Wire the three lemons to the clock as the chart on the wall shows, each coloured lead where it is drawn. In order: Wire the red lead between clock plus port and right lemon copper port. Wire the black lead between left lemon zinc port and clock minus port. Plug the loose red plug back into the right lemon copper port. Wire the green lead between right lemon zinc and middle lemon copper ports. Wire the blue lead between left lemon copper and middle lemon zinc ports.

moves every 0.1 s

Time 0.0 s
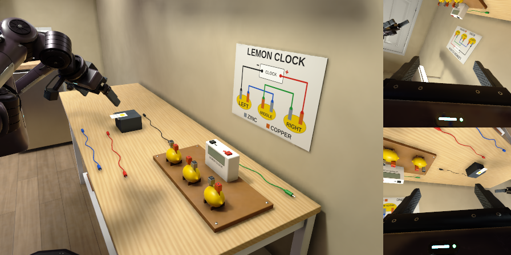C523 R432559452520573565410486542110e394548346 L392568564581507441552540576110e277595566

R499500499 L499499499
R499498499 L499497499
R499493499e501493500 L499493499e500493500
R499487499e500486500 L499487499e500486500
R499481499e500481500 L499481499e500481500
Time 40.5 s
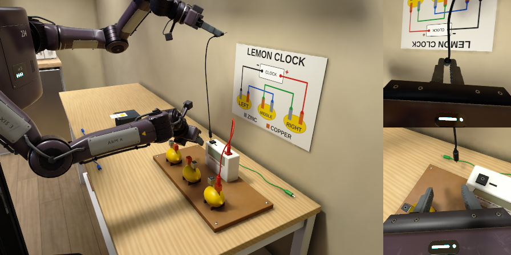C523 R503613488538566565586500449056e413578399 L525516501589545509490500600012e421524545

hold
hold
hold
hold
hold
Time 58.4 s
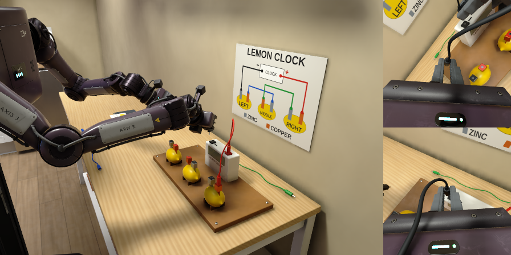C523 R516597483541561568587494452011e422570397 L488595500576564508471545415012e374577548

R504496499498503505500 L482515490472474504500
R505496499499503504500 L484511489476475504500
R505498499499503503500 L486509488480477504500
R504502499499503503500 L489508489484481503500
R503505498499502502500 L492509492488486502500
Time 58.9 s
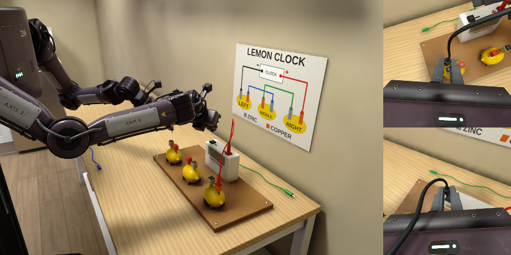C523 R520597483540565564585499447011e426566400 L481601494567573511510506401012e371584538

R501508498500501501500 L495510495492491501500
R499509499 L497509496496495501500
R499506499 L498505498
L499501499500499500500
hold
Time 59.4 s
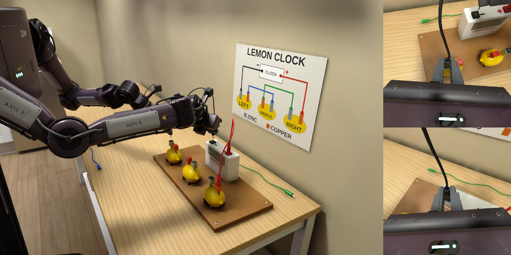C523 R520600482540565564585500447011e426566401 L480605493566575512517500402012e371584537

hold
hold
hold
hold
L500499499
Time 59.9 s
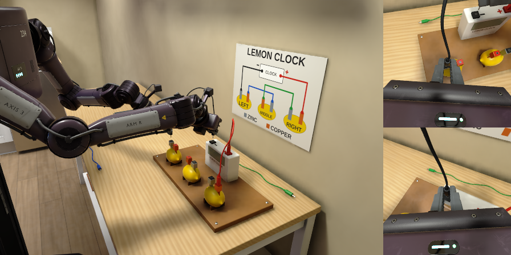C523 R520600482540565564585500447011e426566401 L480605493566575512517500401012e372584537

hold
hold
R498499499
hold
hold
R499499499
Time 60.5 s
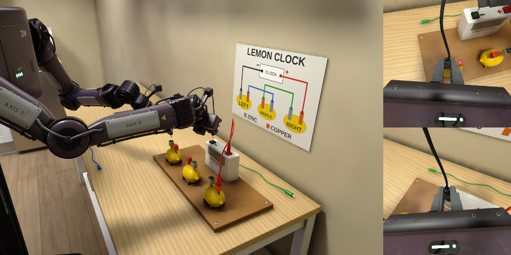C523 R520600482540565564585500447011e425566401 L480605493566575512517500401012e372584537

R499502499501500500500 L499503500500500499500
R499505499503500499500 L499507500
R498507499 L499508500500500499500
R498506499 L499507499
R498506499 L499506499
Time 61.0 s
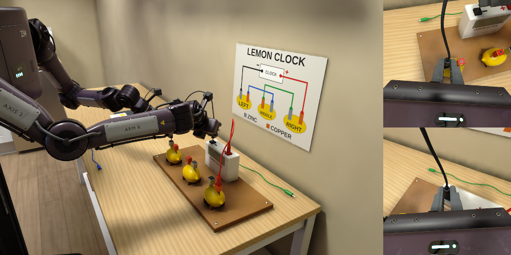C523 R520603482541563566585501447011e424567400 L480609493567574512517500401012e371583539

R498507499 L499506499
R499508499 L499507499
R499511499 L499509499
R499514499 L499511499
R499515499 L499512499
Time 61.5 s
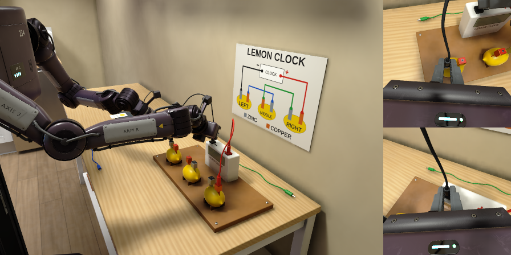C523 R520605482542562567585500447011e424568400 L480611493568572512518500402012e371582540

R499517499 L499513499
R499517500 L500515499
R499516499 L499511499
hold
hold
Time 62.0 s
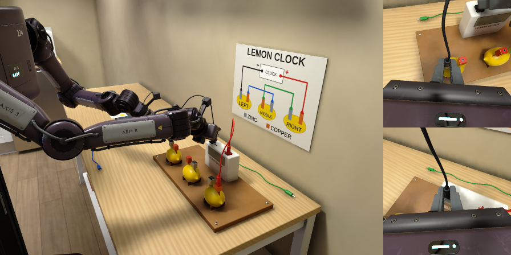C523 R520606482542561567585500447011e424567401 L480612493568572512518499402012e372582540

R499509499 L499506499
R499503499497500503515 L499502499500501503514
R499501499 L499501499
hold
R498501499499501500500
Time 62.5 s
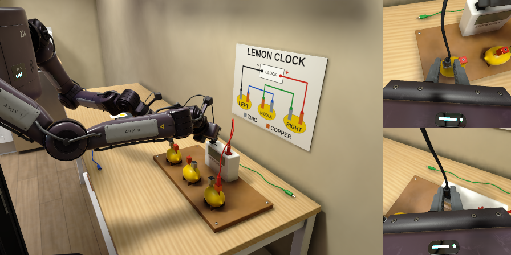C523 R520607482541563566585501447020e424568401 L480612493567574511517500401026e371583539

hold
hold
R497497498 L496498499
R493493490 L488494497
R488489480 L479489496
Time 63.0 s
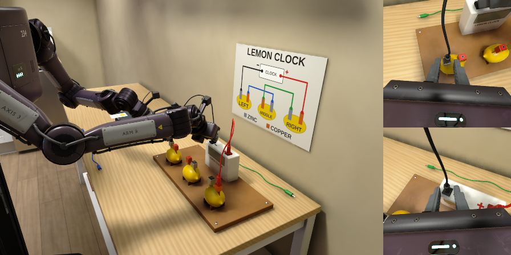C523 R518605480541564565584500446026e423569399 L477611493567574511517500401026e370583540

R483488467500500499500 L473488496501502500500
R480490457499501498500 L471491497502504500500
R478494449498502498500 L474494499503506499500
R477497444497502498500e475516468 L477497501504507499500
R477500441496502498500 L480498502505508500500
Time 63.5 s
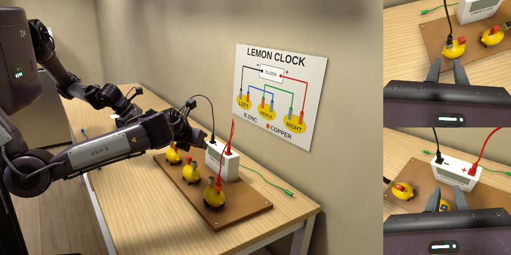C523 R507602454546565561583495444026e411579383 L463607493568573508507505400026e364576551

R477501441496502498500 L482499503505508500500
R476501441496503498500 L486499504505508499500
R476501440496504497500 L488499505505509499500e485492508
R475502440495505497500 L491498506505509500500e484495505
R475502441495505498500 L494497506506509500500e486497502
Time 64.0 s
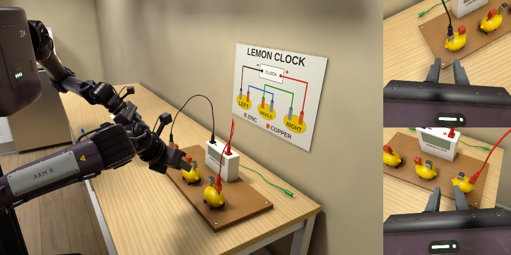C523 R493602421553567551578486439026e392583363 L457606496570571504490515402026e356571558

R475503442494507498500e461498473 L499496508507509499500e488499499
R474503441492509497500e456497476 L505495511508510499500
R470503442490513497500 L514491515510510499500
R468503444489516498500 L521487520512509498500
R468502451487518498500 L524482527514506497500
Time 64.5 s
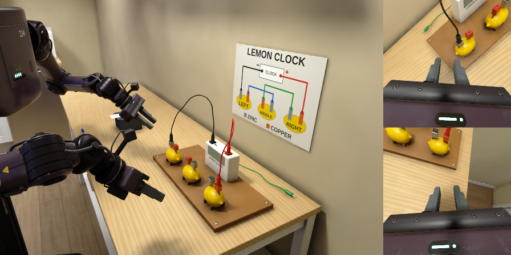C523 R477604390565572525561470427026e366580350 L464601504573569505474534410026e352572556

R469500459486519498500 L522480532515504498500
R474499468488515499500 L510484529512502498500
R480499474491510499500 L497489522509500498500
R487499480494505499500 L492494515506499498500
R492499487496503500500 L492497508503499498500
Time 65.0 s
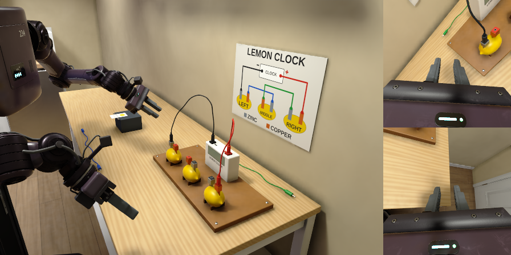C523 R466603376569572500545456422026e347574348 L467595517575564515474551418026e354566562

R496500493 L495498503502500499500
hold
hold
L499500500
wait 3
L499500501
hold
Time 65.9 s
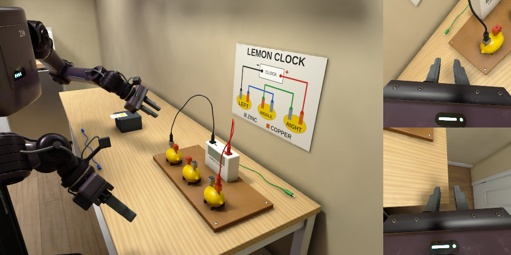C523 R465604374569573498545456422026e346574348 L466595517576563516474552419026e354563564

hold
hold
B500499502
B499496508
B498492516
B498488525
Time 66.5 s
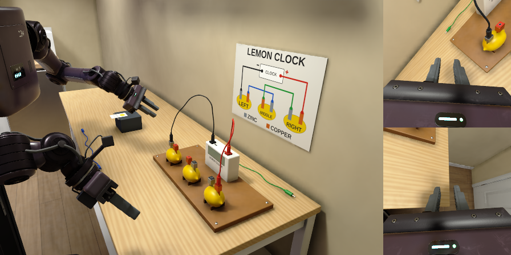C523 R467604377569573500547455424026e348574346 L463595519575563519477552418026e351563563

B498484533
B497480541
B496477548
B496474555
B496471561
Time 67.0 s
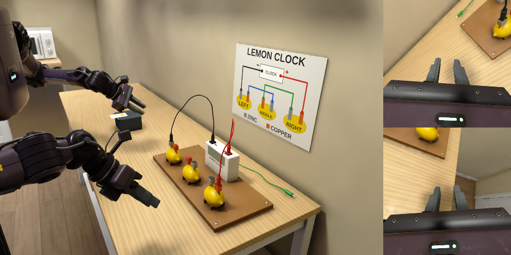C523 R477604385568573511559455432026e364574336 L450595526571563530490552415026e331563550

B495468567
B495466571
B495464575
B495463577
B495461580
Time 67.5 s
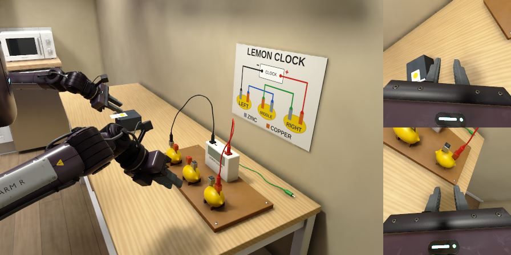C523 R490604407561573531577455454026e395574326 L422595532559563550516552416026e304563523

B495461580
B495461580
B496462580
B496462579
B495464575
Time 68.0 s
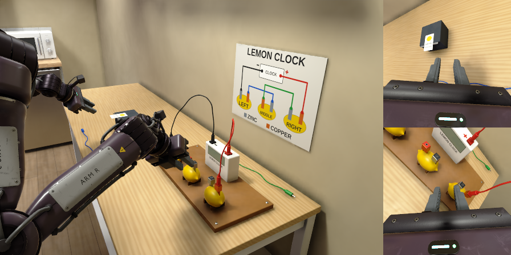C523 R497604431549573548587456479026e431574326 L394595530541563566541552425026e284563485

B495466571
B496468567
B496470562
B496473556
B496477549
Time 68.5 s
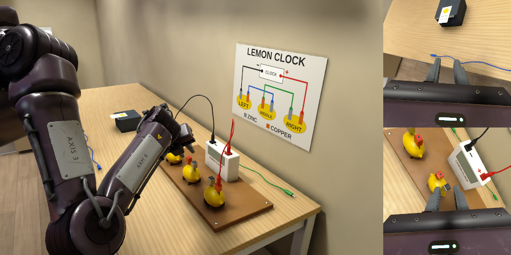C523 R496604451536573559590456501026e458574333 L373595522524563574558552437026e276563451

B497480542
B497483535
R498499500 B497487527
B498492518
B499496509
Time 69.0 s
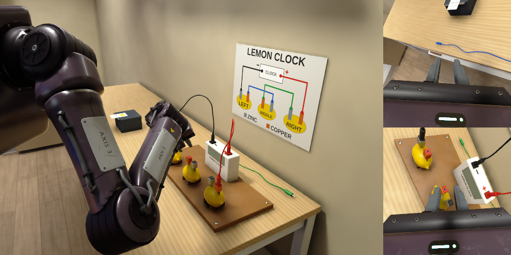C523 R494604459529573562589456510026e471574339 L364595517515563576564552444026e276563433

L498500500
hold
hold
hold
hold
R512500494498499498520
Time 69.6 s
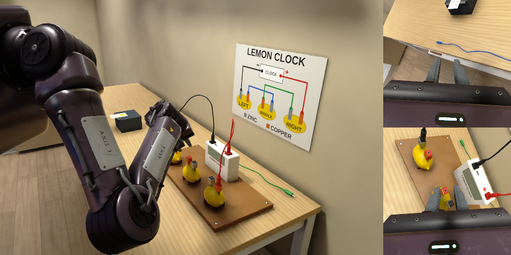C523 R494604459529573562589456510026e471574339 L364595517515563576564552444026e276563433

R525501490496498496500
R536503486494497495500
R545505482493497495500
R553506479492496495500
R558507477490495495500
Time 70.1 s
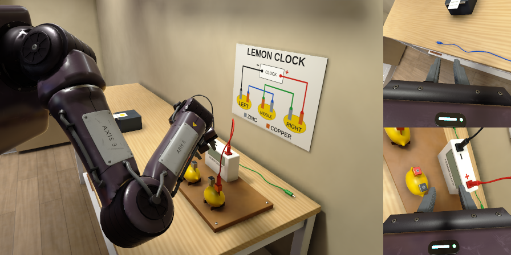C523 R515606451532577555584450521046e478569339 L364595517515563576564552444026e276563433

R559509476489495494500
R559510476489495494500
R559511476489495494500
R559512476488495494500
R558515476487494494500
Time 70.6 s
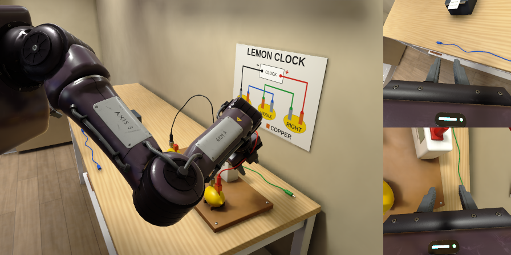C523 R549612438535584541575448541046e490560342 L364595517515563576564552444026e276563433

R557517478486494493500
R559520479482492492500
R562520480479490492500
R554516486478489494500e524485542
R529518497478490497500e509507542
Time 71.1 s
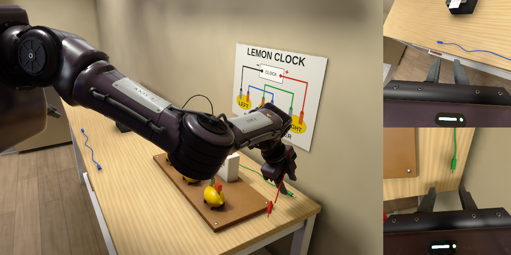C523 R577624428546588514563457565046e504549356 L364595517516563576564552443026e276563433

R513512508479492495500e500520541
R504505517477495493500e495524548
R498499526473497493500e493519559
R498497529474498496500e494508563
R501498525479499498500e495497559
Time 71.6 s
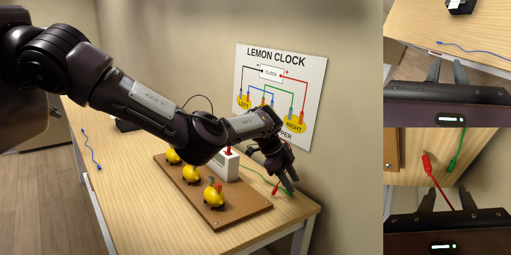C523 R582627437553582479554487583046e503558384 L363595517515563576564552444026e276563433

R502502516485499499500
R500505508492499500500
R498504503497500500500
R498500501499500499500
hold
